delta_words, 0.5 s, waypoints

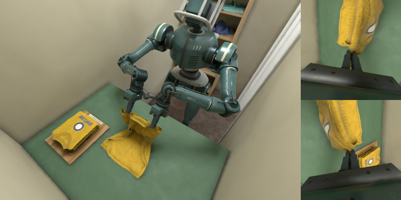R -98 666 536, -31 86 -40, -51 -50 -70, 4. L 37 671 445, -30 87 -39, 52 50 69, 6. Base. Camera 1633, 2 73 68, 100 -3 0

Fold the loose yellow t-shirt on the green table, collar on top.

R left 8 near 10 tipaway 0 close 2 L left 8 near 12 tipaway 0 close 2 B486500500
